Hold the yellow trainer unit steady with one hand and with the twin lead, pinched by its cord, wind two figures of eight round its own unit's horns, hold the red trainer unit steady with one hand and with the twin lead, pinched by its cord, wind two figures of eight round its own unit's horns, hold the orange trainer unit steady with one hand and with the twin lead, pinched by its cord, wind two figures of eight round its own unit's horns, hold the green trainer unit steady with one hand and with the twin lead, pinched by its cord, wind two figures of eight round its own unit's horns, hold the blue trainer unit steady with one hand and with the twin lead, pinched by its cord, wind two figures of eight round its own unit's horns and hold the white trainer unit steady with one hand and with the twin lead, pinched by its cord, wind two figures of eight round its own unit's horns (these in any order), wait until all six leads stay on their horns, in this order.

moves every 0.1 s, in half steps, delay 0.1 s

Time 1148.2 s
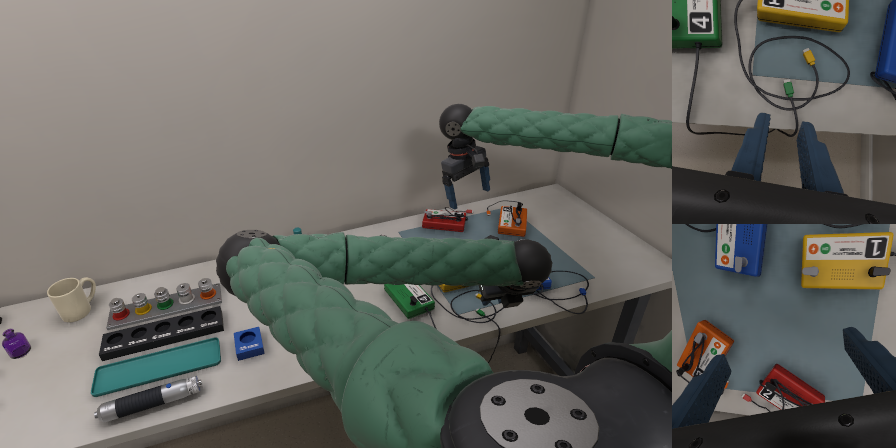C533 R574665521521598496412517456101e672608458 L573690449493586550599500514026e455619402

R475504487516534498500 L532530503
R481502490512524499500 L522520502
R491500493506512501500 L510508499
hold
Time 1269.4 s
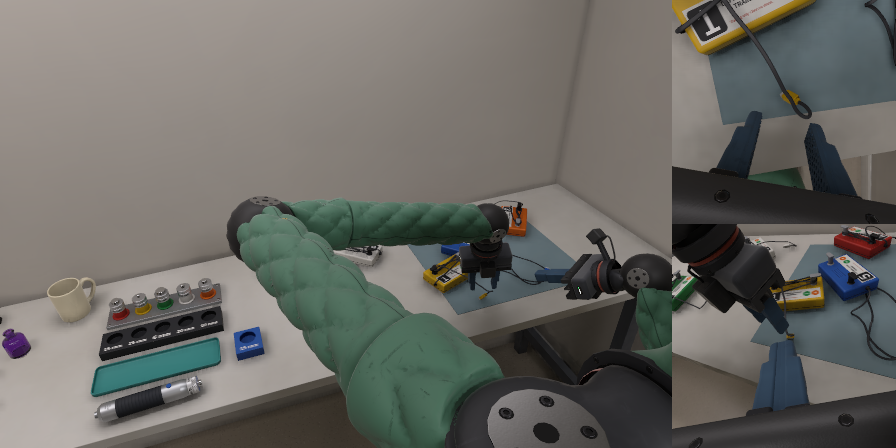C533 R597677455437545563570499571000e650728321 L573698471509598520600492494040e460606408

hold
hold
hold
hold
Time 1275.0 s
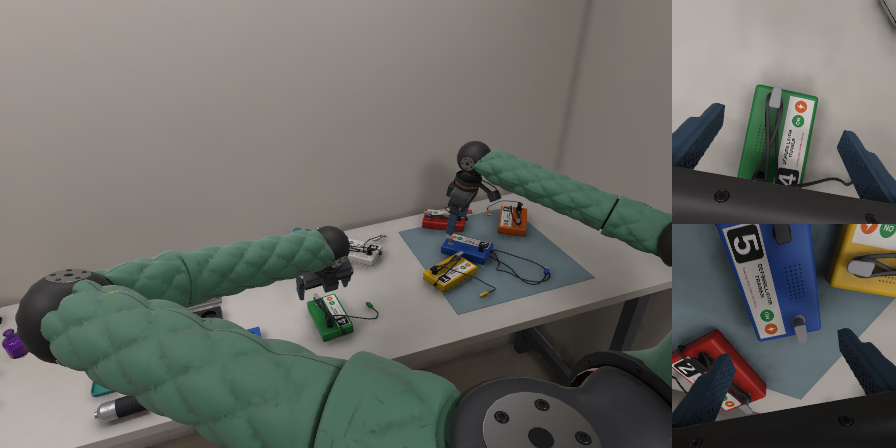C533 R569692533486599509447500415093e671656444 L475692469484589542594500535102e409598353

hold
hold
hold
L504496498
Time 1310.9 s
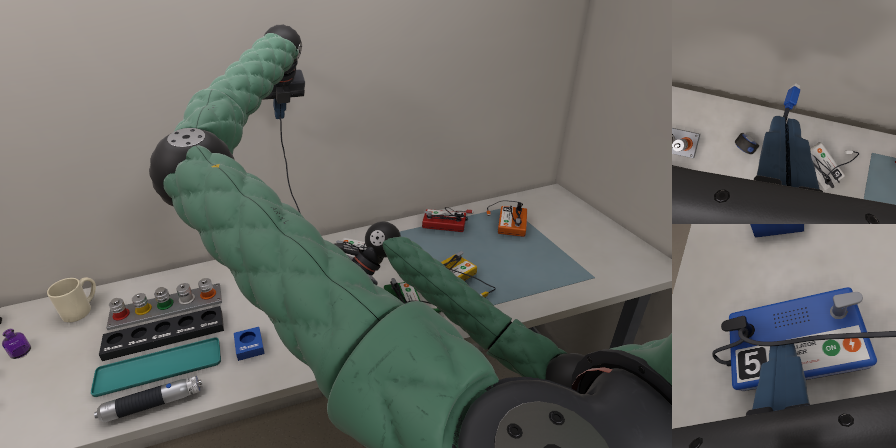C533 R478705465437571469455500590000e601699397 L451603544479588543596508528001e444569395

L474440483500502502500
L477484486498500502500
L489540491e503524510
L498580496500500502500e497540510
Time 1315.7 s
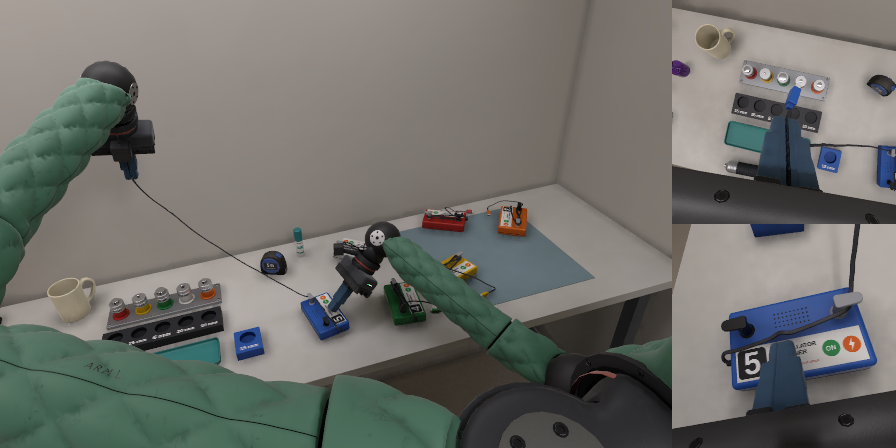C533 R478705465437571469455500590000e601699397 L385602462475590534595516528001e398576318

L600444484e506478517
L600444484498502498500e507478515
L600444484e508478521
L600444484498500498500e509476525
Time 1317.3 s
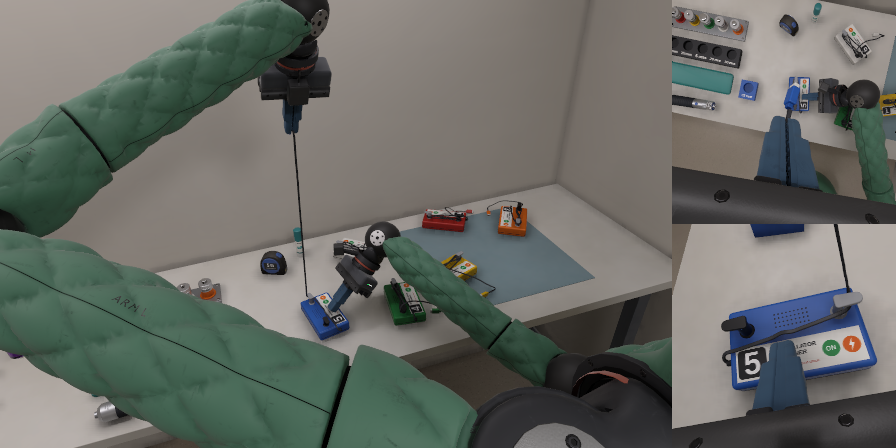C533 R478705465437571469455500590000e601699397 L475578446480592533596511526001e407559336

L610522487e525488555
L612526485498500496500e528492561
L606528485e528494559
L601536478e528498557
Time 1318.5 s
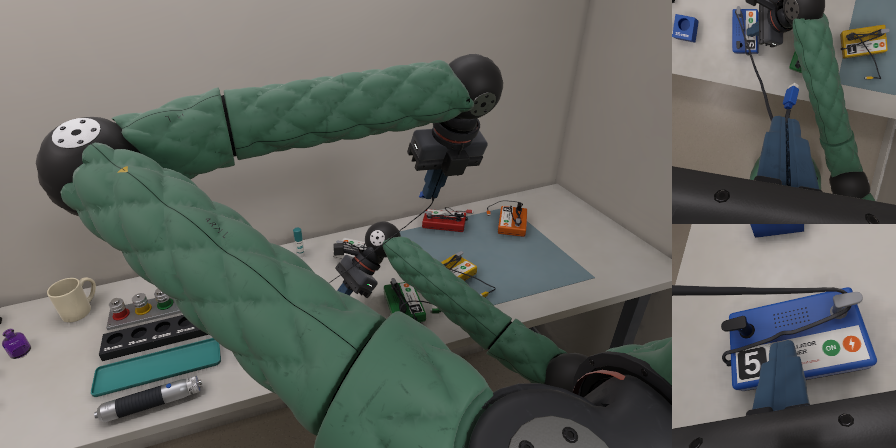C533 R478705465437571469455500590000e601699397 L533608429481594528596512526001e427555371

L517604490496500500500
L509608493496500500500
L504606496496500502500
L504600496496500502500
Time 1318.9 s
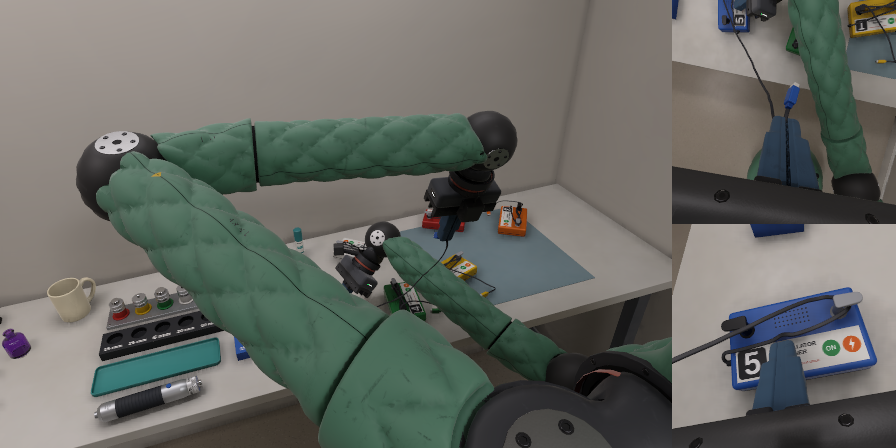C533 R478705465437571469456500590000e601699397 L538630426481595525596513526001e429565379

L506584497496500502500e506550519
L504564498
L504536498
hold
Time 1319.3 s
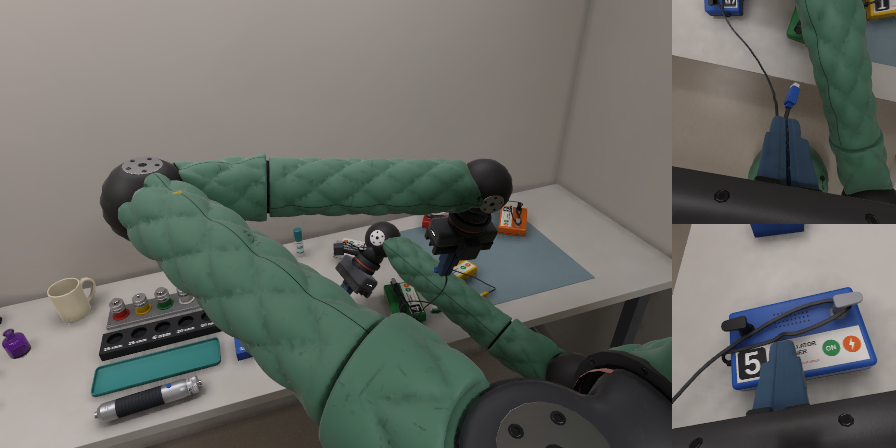C533 R478705465437571469455500590000e601699397 L539649426479595522595515526001e431575383

hold
hold
hold
hold
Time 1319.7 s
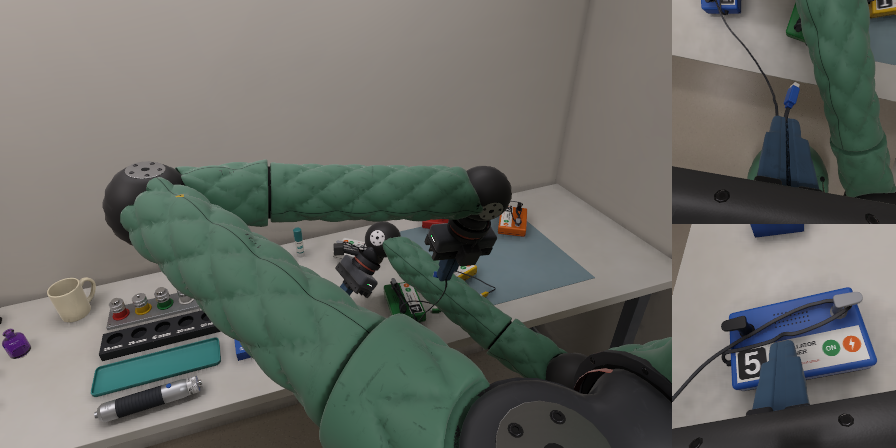C533 R478705465437571469455500590000e601699397 L539650425479595522596515526001e431576383

L500498500
hold
hold
hold
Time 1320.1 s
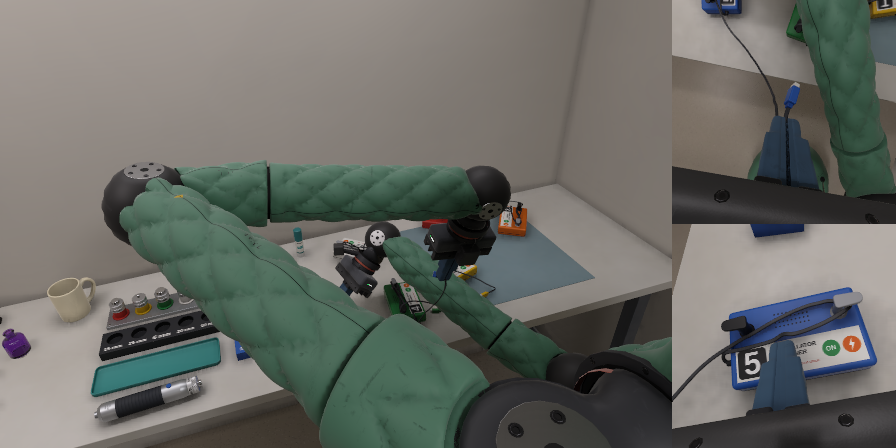C533 R478705465437571469455500590000e601699397 L538650426479595522596515526001e431576383

L473496485
L441494472498498502500
L416490459
R501514494 L406488456500498502500e432502399
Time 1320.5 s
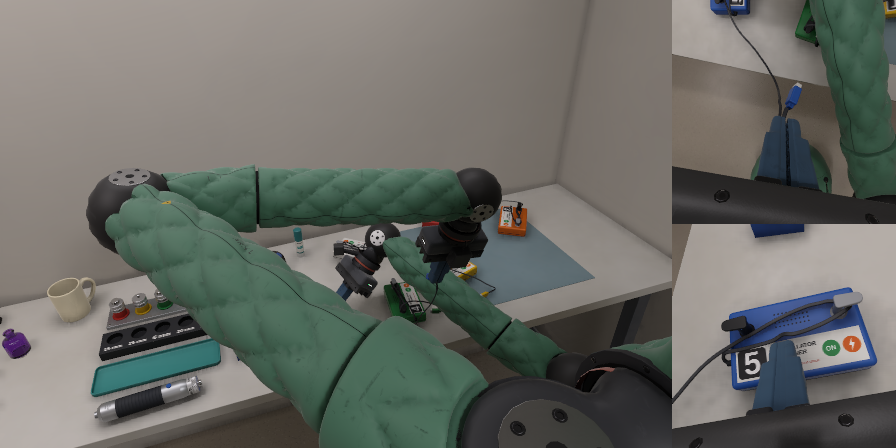C533 R478705465437571469455500590000e600699397 L532650423479595522595515526001e425576377

L402488454500498504500e431500388
R502514496 L404488454e436506383
L404490456498498502500e438512375
L400490456498498504500e445512372
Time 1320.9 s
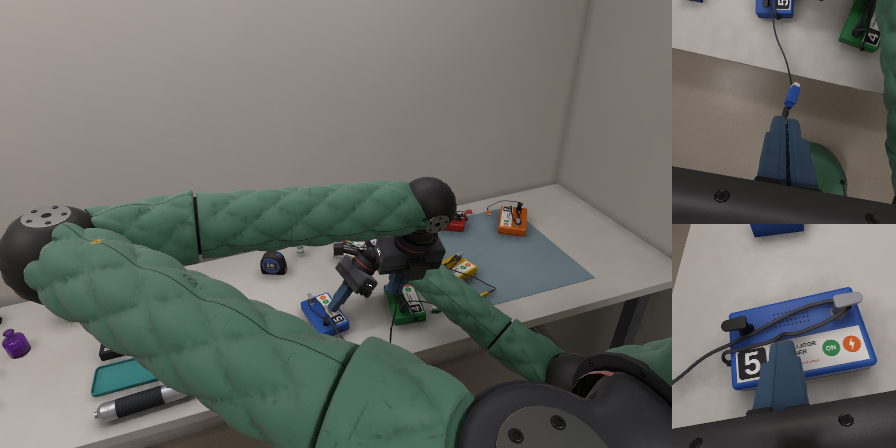C533 R478705465437571469456500590000e601699397 L511648414477595521595517527001e411576354

L398492457
L397494461498500504500
L395498469498498504500
L392502477498498504500
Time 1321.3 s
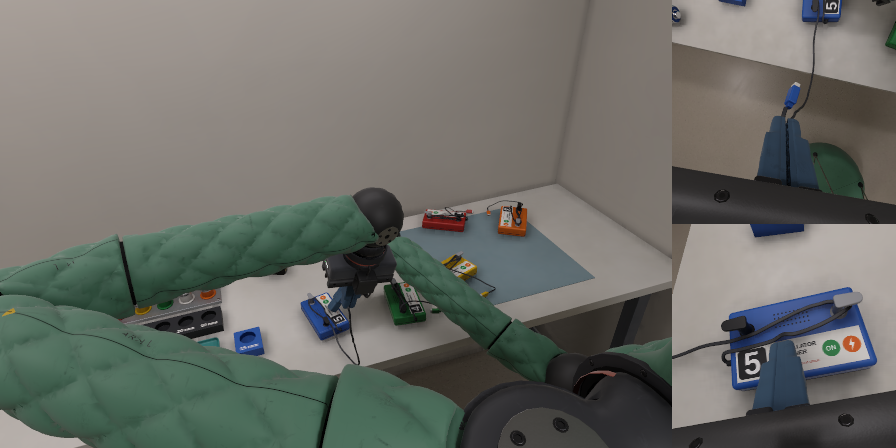C533 R478705465437571469456500590000e601699397 L490647406476595520594518527001e400580326

L392504479498498504500e482522382
L394504479498498504500e489518390
L395500481498498504500
L397498485498498504500
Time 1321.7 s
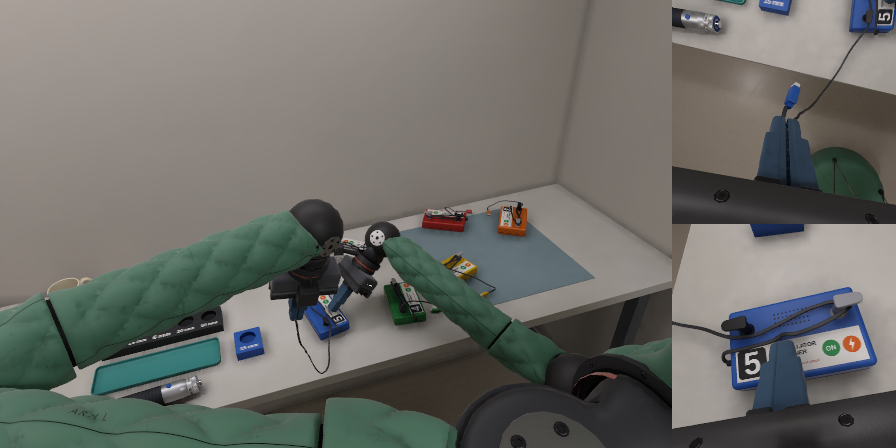C533 R478705465437571469456500590000e601699397 L469648402474595518594520528000e395584300

L401478506
L411458527500498504500
L421442542498498504500
L425436549498498504500
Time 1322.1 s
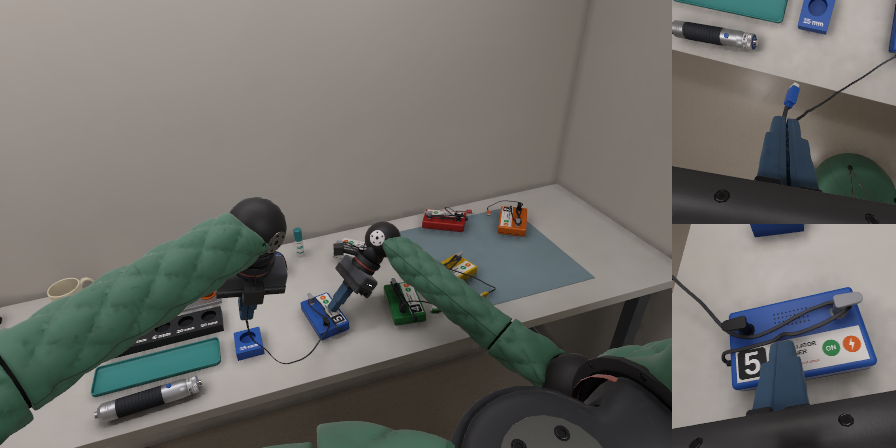C533 R478705465437571469456500590000e601699397 L445644402472595516593523529000e395587287

L424436551
L429440547500498504500e500480522
L440448538
L455456530
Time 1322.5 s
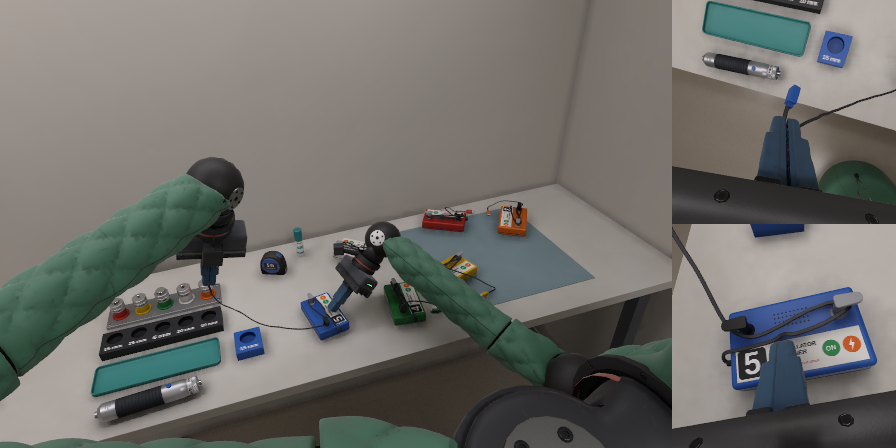C533 R478705465437571469456500590000e601699397 L430633412471594515592524530000e395584289

L476474516500500502500
L493488505
hold
hold
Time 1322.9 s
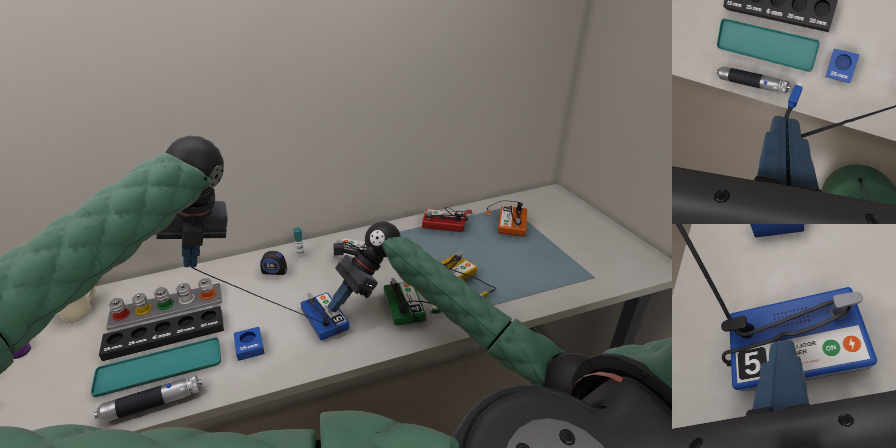C533 R478705465437571469455500590000e601699397 L422626417469594514592526530000e395582292

hold
hold
hold
hold
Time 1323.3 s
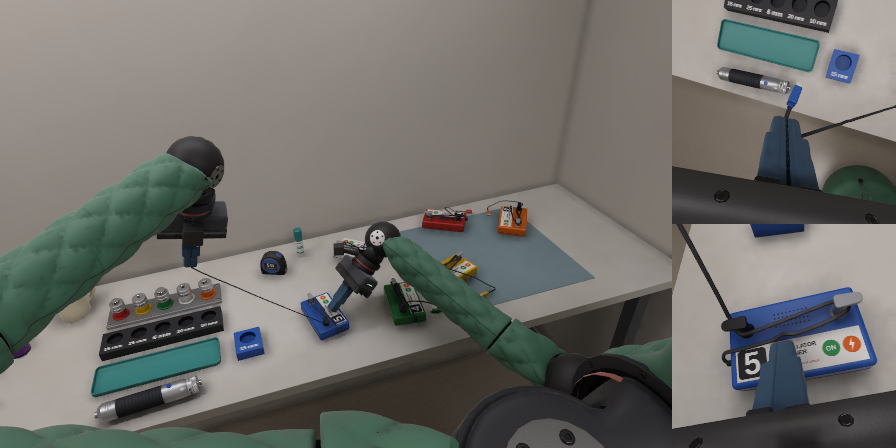C533 R478705465437571469455500590000e601699397 L422627417469594514592526530000e395582292

L520482524502500500500
L537466550
L551452572504500498500
L556448580506500497500e511466592
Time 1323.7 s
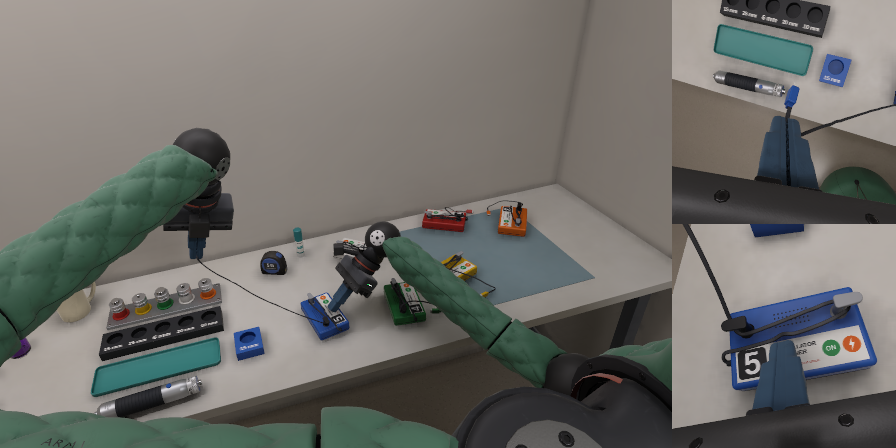C533 R478705465437571469456500590000e601699397 L425624422469594515592525530000e395580298

R502514496 L556448582506500497500e515462592
L558446584506500499500e518462596
L557452588506500499500e522464597
L557462592506500497500
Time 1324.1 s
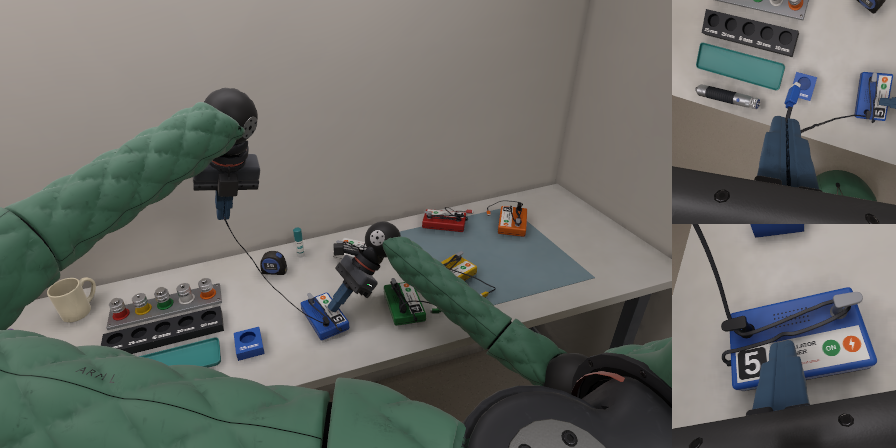C533 R478705465437571469455500590000e601699397 L437613439471594519592522531000e398572316

L554476598506502497500
L552486602506502497500
L550490604508500497500
L550492602508500497500e540488597
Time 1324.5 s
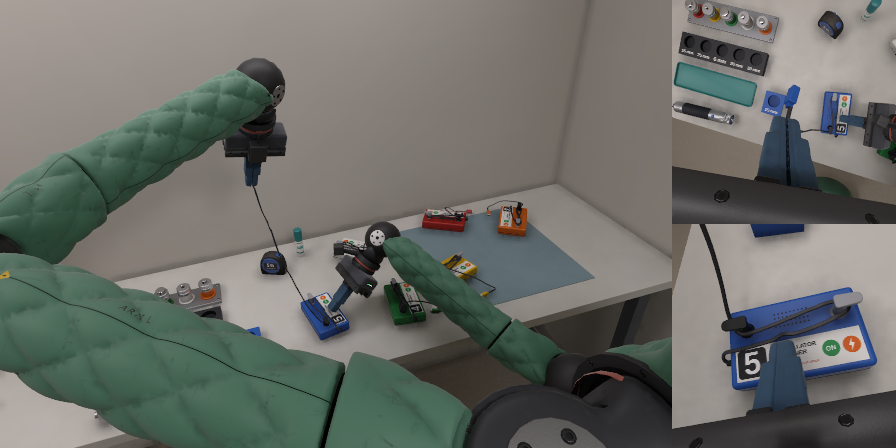C533 R478705465437571469455500590000e601699397 L448608460473594522593519532000e405567336

L552498600
L552506600508500499500
L553522596508500497500
L555530592508502497500e547514587
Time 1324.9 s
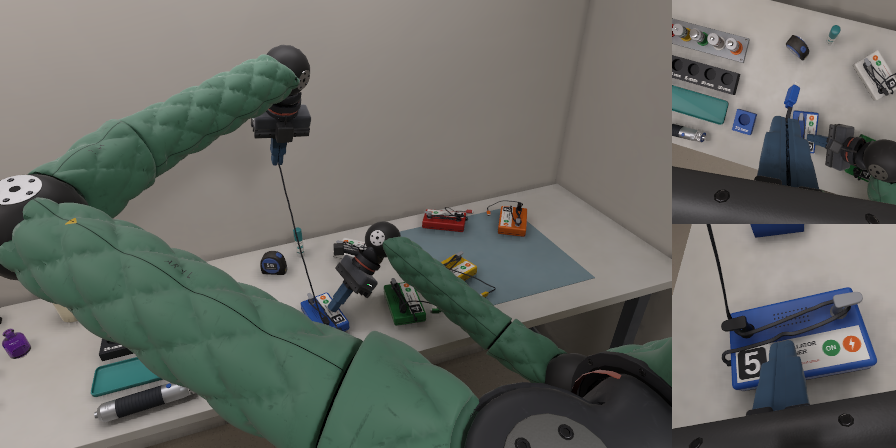C533 R478705465437571469455500590000e601699397 L458608479475593525593516532000e414564355

L555532592508502497500
L555534592
L549544591506500499500
L541550591508500499500
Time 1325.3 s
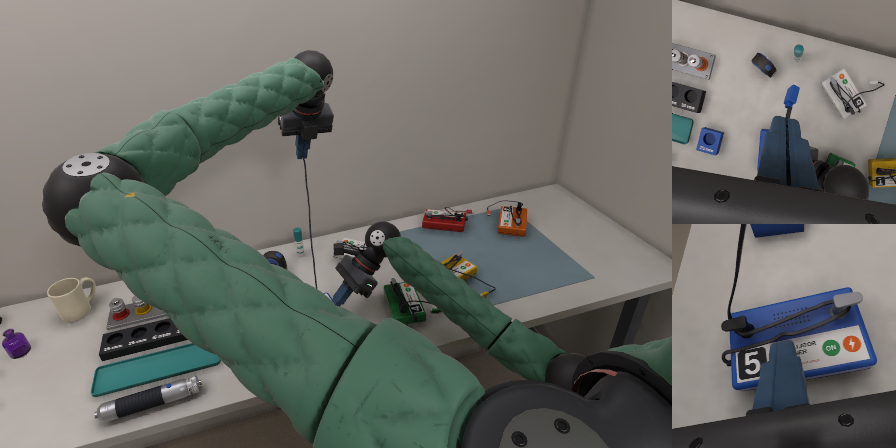C533 R478705465437571469455500590000e601699397 L469614499478593530594512533000e424567372

L527560585508500499500e553538572
L522566581506500499500e553544568
L520572576506500499500e552550562
L521582570508500499500e552558562
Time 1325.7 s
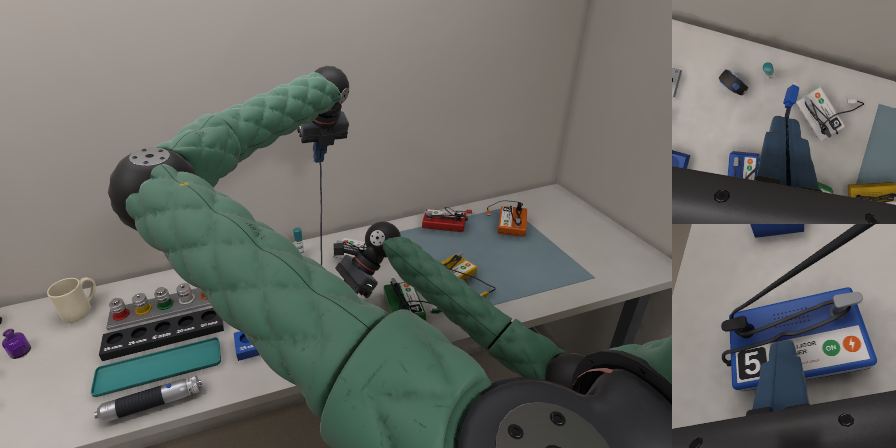C533 R478705465437571469455500590000e601699397 L477628520479592534594509533000e435573387

L518590560508500499500e549560555
L513596548506498499500e545564549
L507602529e533564532
L503606512504500500500
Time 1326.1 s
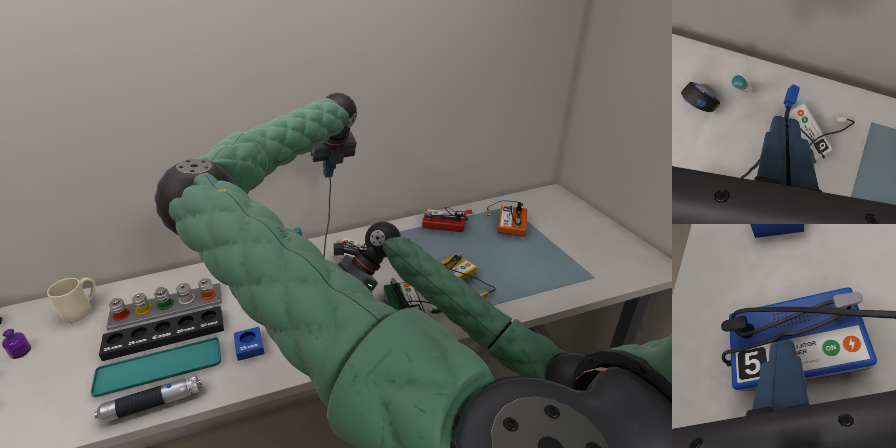C533 R478705465437571469455500590000e601699397 L481644532480591537594507534000e443583396

L500610504504500500500
L502606502504500500500
L504588502e522558516
L504568500502500498500e521542514
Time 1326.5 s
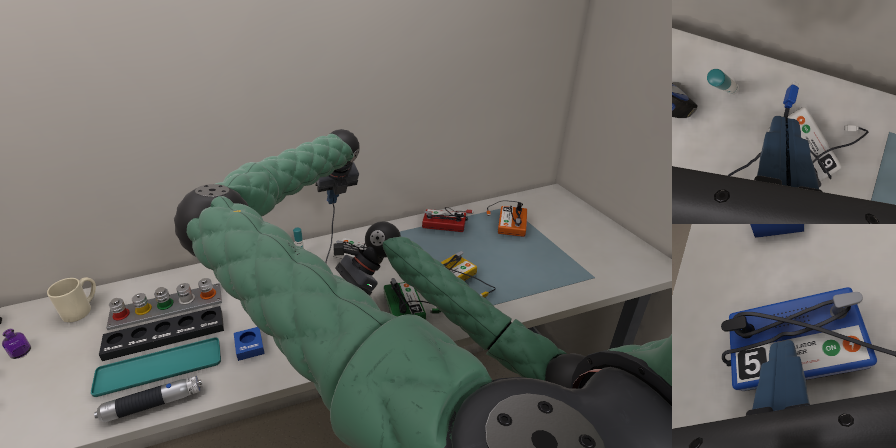C533 R478705465437571469455500590000e601699397 L481670536480590539594506535000e446595398

L502534500e517528512
hold
L500496498
hold
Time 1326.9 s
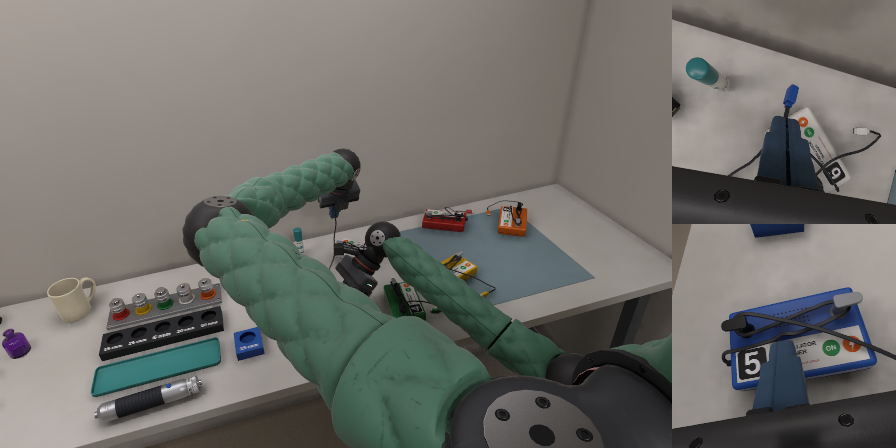C533 R478705465437571469455500590000e601699397 L481679536481590540594504535000e447600399

L502498498
hold
hold
hold
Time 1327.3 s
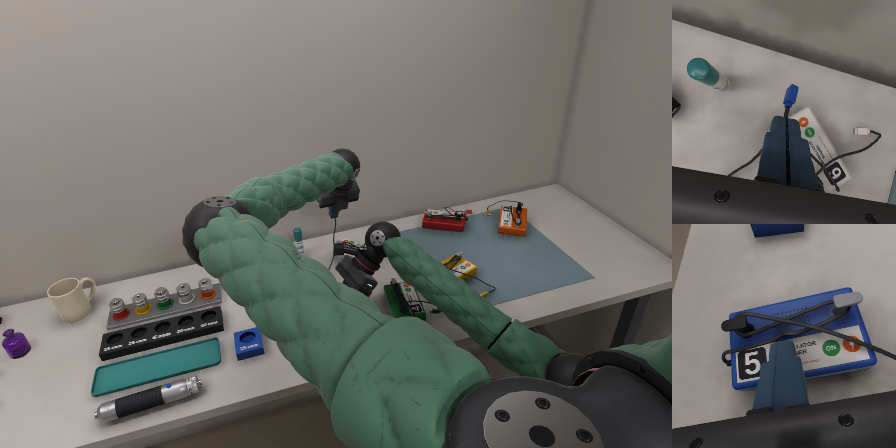C533 R478705465437571469455500590000e601699397 L481679536481590540594504535000e447600399

hold
L473494487
L442490474
L415484465
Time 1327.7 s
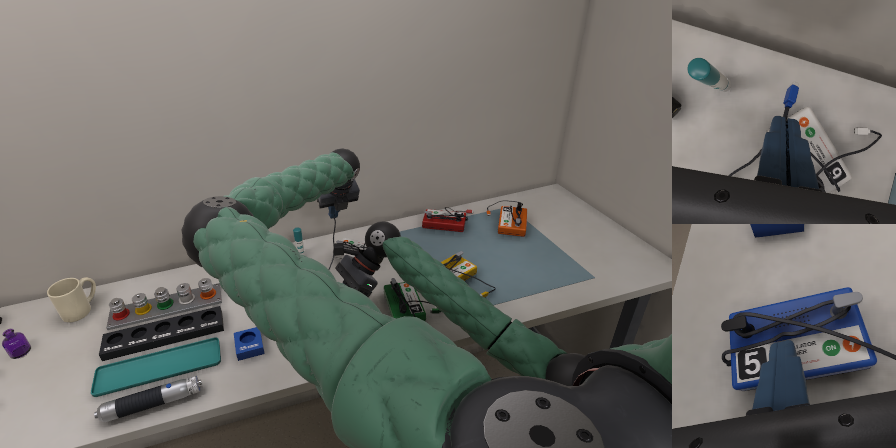C533 R478705465437571469455500590000e601699397 L480679535481590540594504535000e445600398

R501514494 L407482462e461498466
L403482462500498502500
R502514496 L401482462
L405486462
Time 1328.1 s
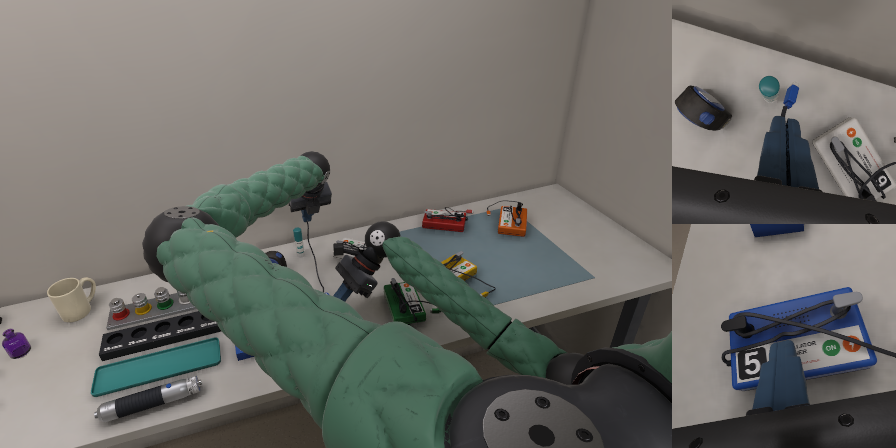C533 R478705465437571469456500590000e601699397 L463677529481590540594505535000e434597388

L400484460
L409486450e464504458
L414490441500498500500e462500454
L421492430e459500446
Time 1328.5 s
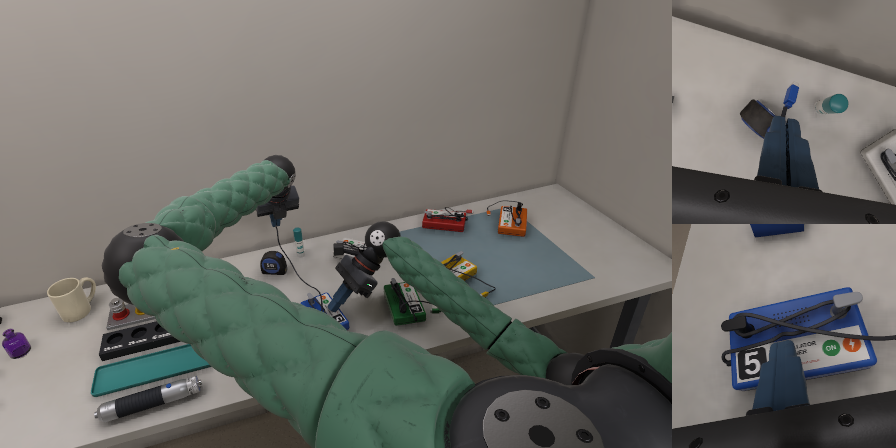C533 R478705465437571469456500590000e601699397 L439674520480590540593505536000e424597377

L428494420500498500500
L432498415
L434500415498498500500
L434496415
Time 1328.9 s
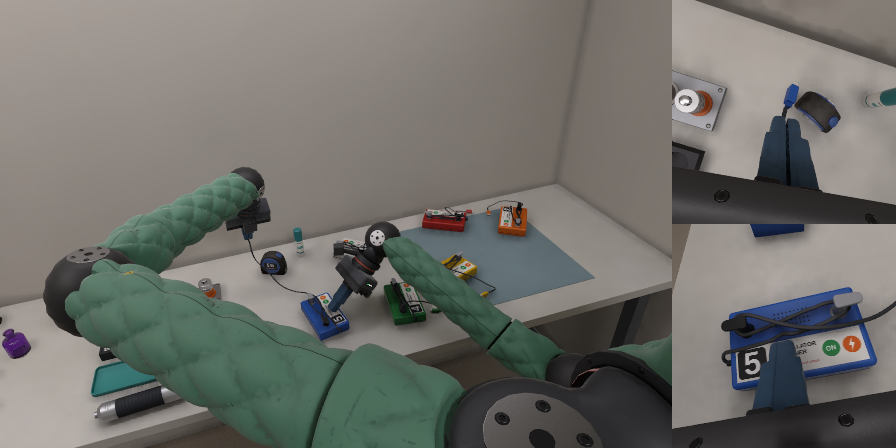C533 R478705465437571469456500590000e601699397 L423673504480590540593505537001e413596360

L446488416e469496434
L470462417500498502500
L498438419
L514428423
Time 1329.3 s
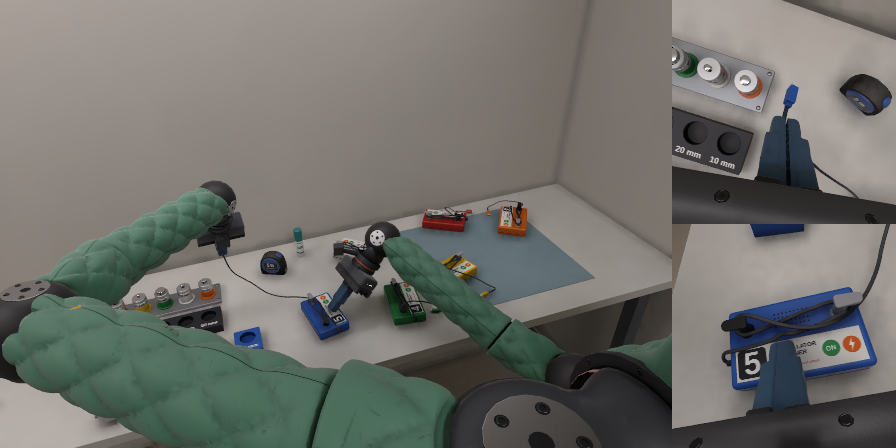C533 R478705465437571469456500590000e601699397 L412672489479590539593505538001e404593342

L516428425498498500500
L514438437
L513450453
L509470473
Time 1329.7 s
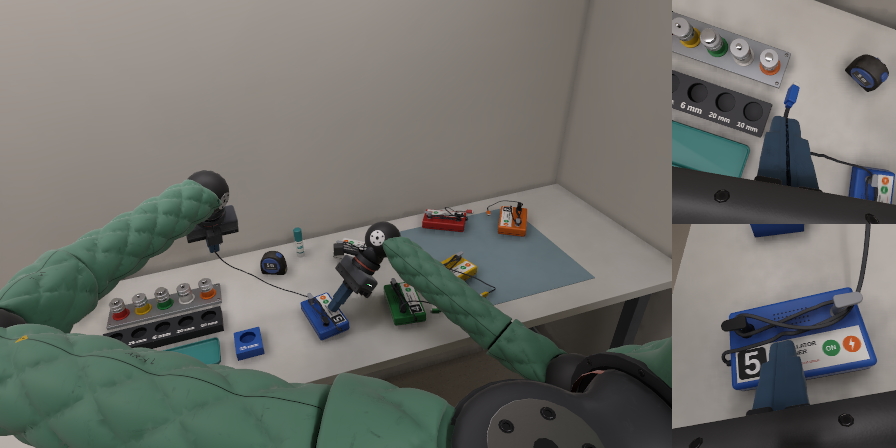C533 R478705465437571469456499590000e601699397 L413658473478589539592506539001e399589328

hold
hold
hold
hold
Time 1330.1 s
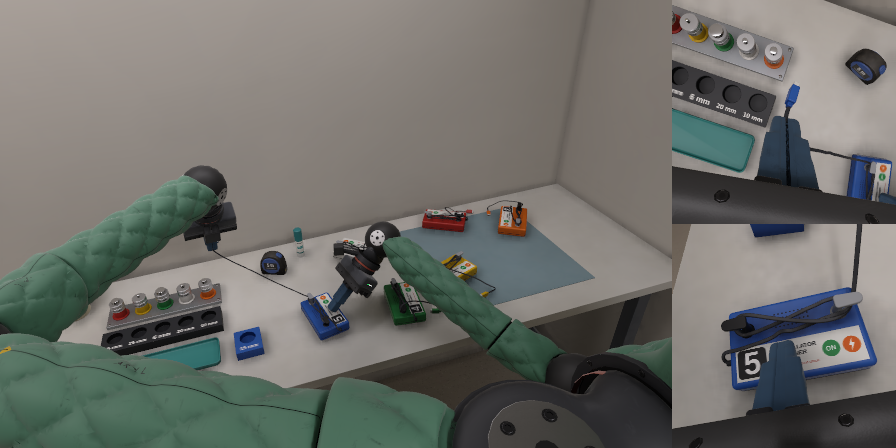C533 R478705465437571469456500590000e601699397 L414654468478590538592506539001e399589324

hold
hold
L502494500
hold
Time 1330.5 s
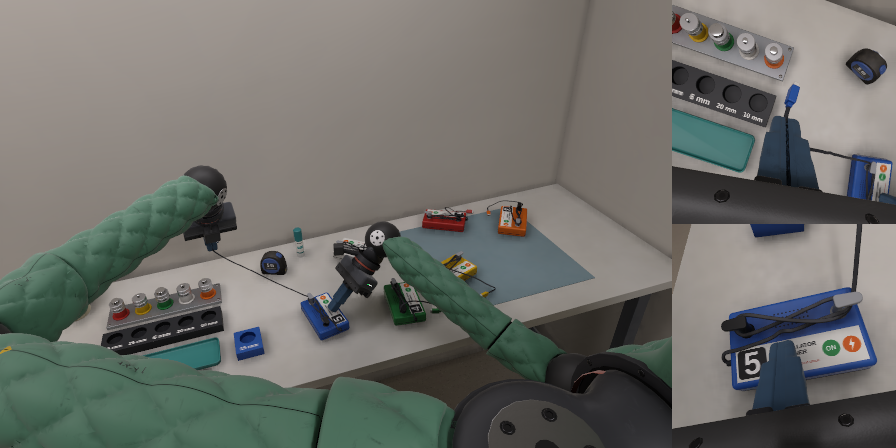C533 R478705465437571469456500590000e601699397 L414654468478590538592506539001e399589324

hold
hold
L506494497
L529480495e503488510
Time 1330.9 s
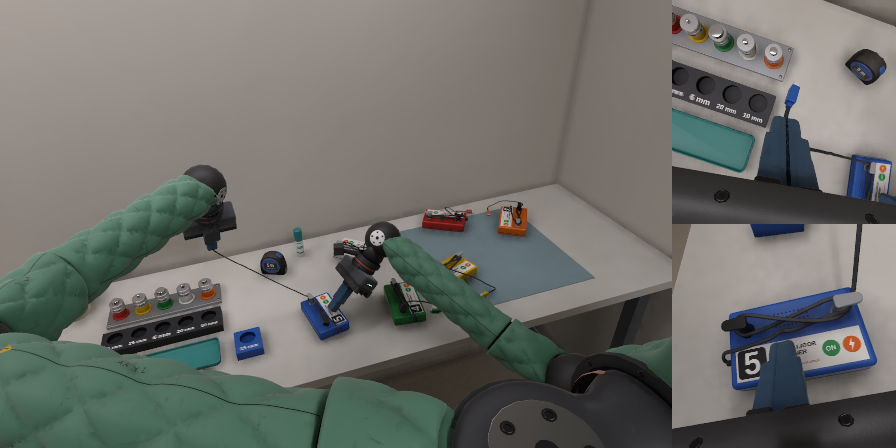C533 R478705465437571469456500590000e601699397 L414653468478590538592506539001e399589325

L555462492
L580446488500500498500
L590442485
L594440485
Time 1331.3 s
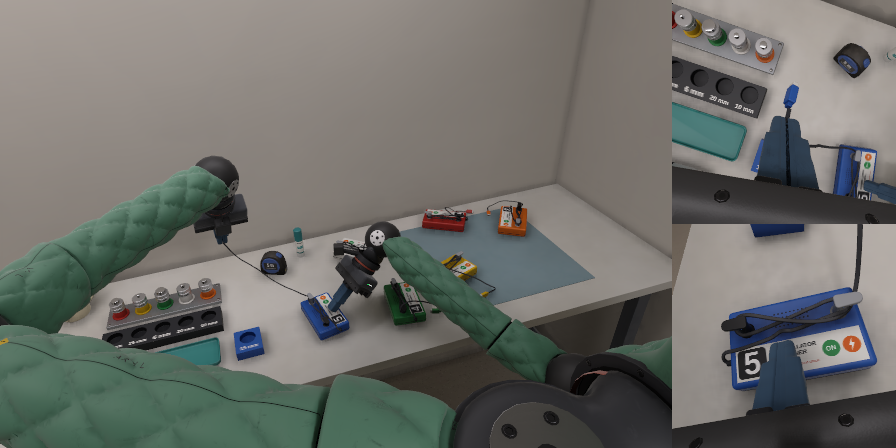C533 R478705465437571469456500590000e601699397 L423647467478590538592505539001e399585325

L592446483500500498500
L599458474e508484523
L600478466500498498500e506486519
L605488460500498498500
